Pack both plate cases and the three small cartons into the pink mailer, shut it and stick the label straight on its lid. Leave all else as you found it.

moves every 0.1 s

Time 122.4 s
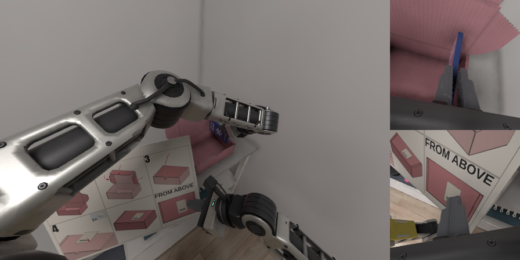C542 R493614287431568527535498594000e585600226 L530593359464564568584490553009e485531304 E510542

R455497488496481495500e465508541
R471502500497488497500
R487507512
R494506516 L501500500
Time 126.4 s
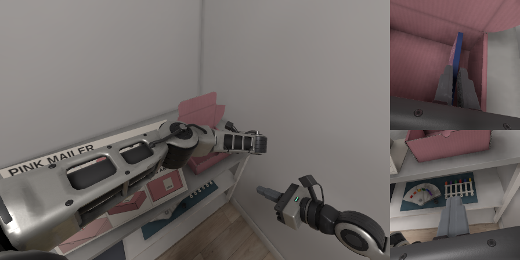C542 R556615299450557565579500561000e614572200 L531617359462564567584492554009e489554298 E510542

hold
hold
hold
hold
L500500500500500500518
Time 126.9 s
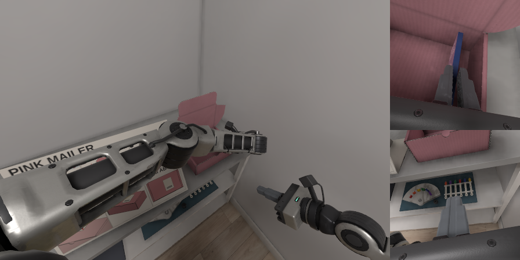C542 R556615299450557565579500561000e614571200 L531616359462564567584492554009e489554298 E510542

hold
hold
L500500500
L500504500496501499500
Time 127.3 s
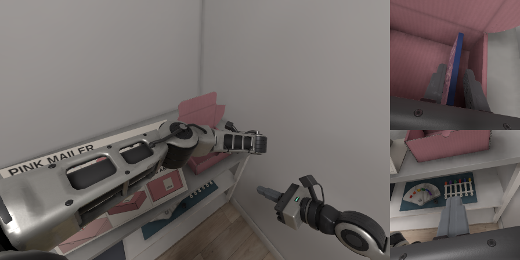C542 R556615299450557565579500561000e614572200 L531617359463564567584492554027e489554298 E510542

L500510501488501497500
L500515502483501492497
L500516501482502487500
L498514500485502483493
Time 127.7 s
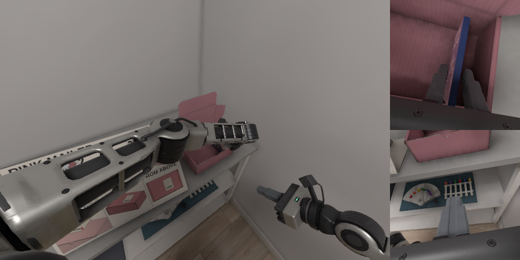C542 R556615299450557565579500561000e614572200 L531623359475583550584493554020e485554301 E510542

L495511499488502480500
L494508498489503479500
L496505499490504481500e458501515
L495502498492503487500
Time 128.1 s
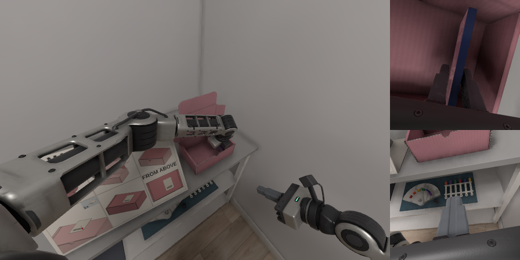C542 R556615299450557565579500561000e614571200 L528626359503593536582478552020e466554310 E510542

L492499497495501495500
L490498496496500501514
L489499497496500504500
L490502498495500505514
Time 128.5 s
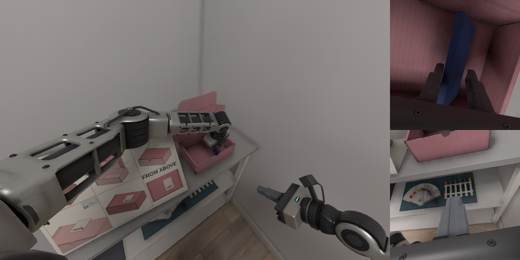C542 R556615299450557565579500561000e614571200 L525625357502595530583481553034e460554311 E510542

L490507500495500506500
L492512500495500506512
L494514501495500505500
L496512502495500505508
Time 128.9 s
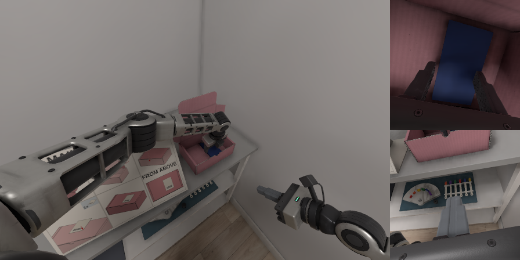C542 R556615299450557565579500561000e614571200 L521630358493597522584494554066e465556309 E510542

L496508503495501505500
L497503501496501504504
L497501499
L498500499
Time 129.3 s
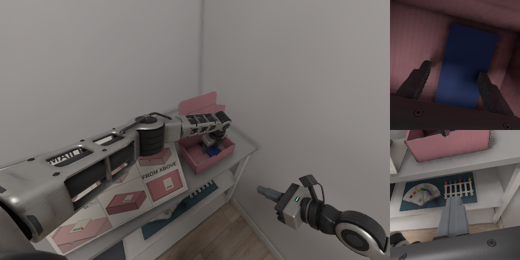C542 R556615299450557565579500561000e614571200 L519632358489598517584500553069e470557307 E510542

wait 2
L500500500
hold
L499488500
L499466500500501500500
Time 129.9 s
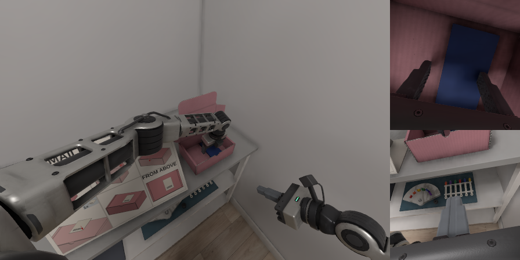C542 R556615299450557565579500561000e614571200 L519630358489598518584500554069e469556308 E510542

L495452499500505500471e477472515
L489450496500510500500e466471514
L483451494501514500500e464474513
L482451494501516501500
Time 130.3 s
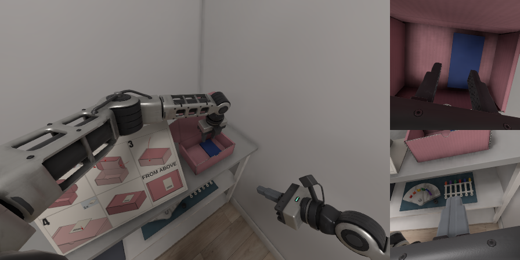C542 R556615299450557565579500561000e614571200 L515608357492598520591499541040e455544314 E510542

L481452494500517501500
L480453494500517501500
L477453494500517501500
Re500500500 L475454493499517501500e469475498
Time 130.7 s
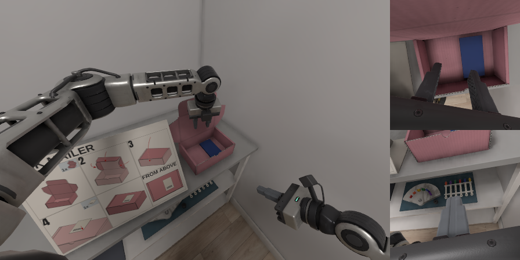C542 R556615299450557565579500561000e614571200 L506587354496597523599500516040e440534316 E510542

L473457493498516501500e468475495
L469459493498516501500e467482493
L465463493498515501500e464486490
L460469492497514501500
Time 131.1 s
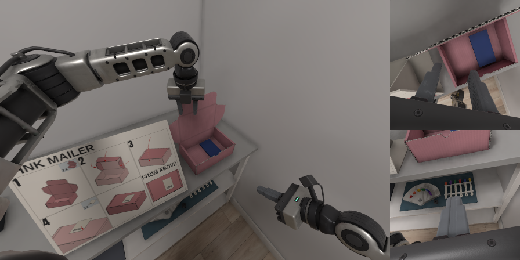C542 R556615299450557565579500561000e614571200 L492569351501598522600501492040e425525313 E510542

L456476491497513501500
L453483490497512500500
L451490489497510500500
L450496488497508499500
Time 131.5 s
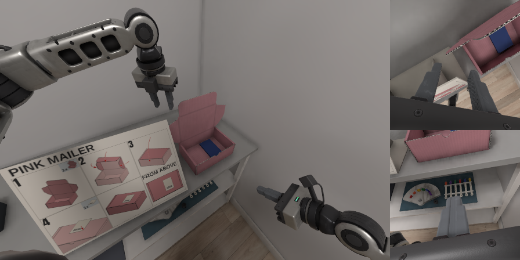C542 R556615299450557565579500561000e614571200 L474561347504598518597501476040e407524305 E510542

L450500487497507498500
L450503487498507498500e462504467
L451507487499506498500
L452509487500506497500
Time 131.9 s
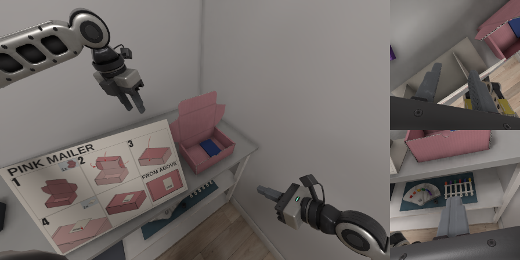C542 R556615299450557565579500561000e614571200 L449561341509599514593496464040e389526290 E510542

L452511486500506497500
L452513486500506498500
L453514486501506498500
L453515486501506497500
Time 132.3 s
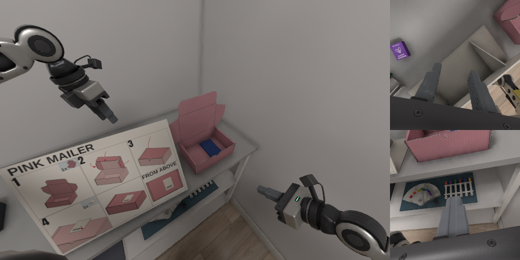C542 R556615299450557565579500561000e615571200 L430566336514598514590493456040e377530271 E510542

L454517486502507498500
L454518486502507498500
L455519486502507499500
L455521486502507499500
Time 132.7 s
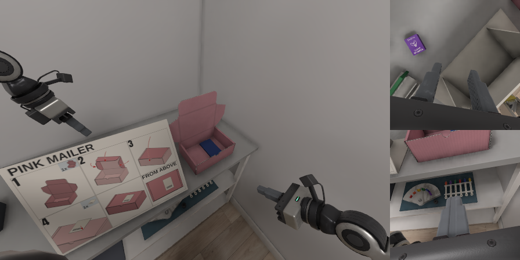C542 R556615299450557565579500561000e614571200 L407575329520597515584491446040e372531253 E510542

L455523487502508499500
L456523487502508500500
L456524487502509501500
L457526487502509501500
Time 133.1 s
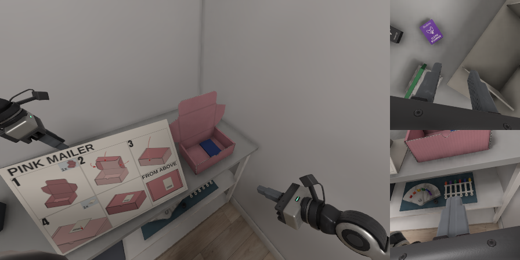C542 R556615299450557565579500561000e614571200 L387585323523596515576492435040e371530242 E510542

Re499500500 L457527487502509501500e500503490
L457527488502509502500
L458528489502510502500
L459530488502510502500
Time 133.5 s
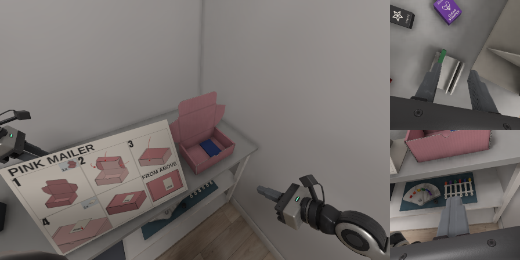C542 R556615299450557565579500561000e614572200 L368598318524596515566496425040e371531240 E510542

L459530488502510503500
L458529489502510503500
L468522492501507503500
L485510496
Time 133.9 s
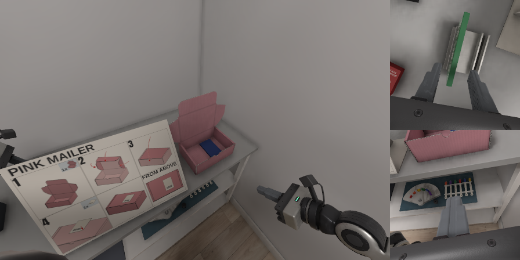C542 R556615299450557565579500561000e614572200 L351610313522596514555499417040e371532245 E510542

L497502499500501501500
hold
hold
hold
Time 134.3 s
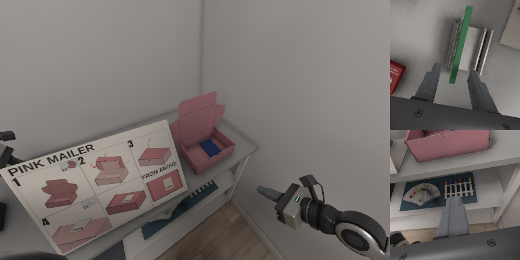C542 R556615299450557565579500561000e614572200 L350611313522597514555500416040e371533246 E510542

L504513501
L507526502
L506527503
L504522502
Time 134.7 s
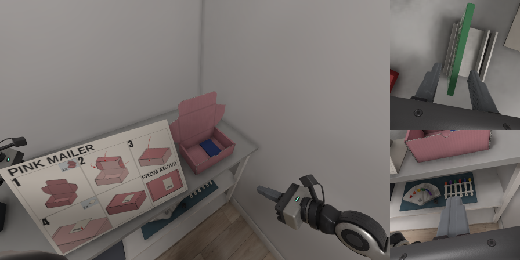C542 R556615299450557565579500561000e614572200 L352619313522597514555500416040e371533249 E510542

L503516501
L502511501
L501506501
hold
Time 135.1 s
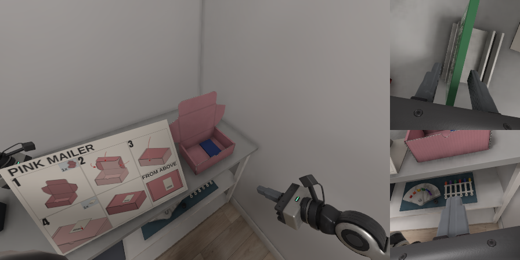C542 R556615299450557565579500561000e614572200 L353625314522597514555500416040e372534253 E510542

hold
L500499500500500500460
hold
L500500500
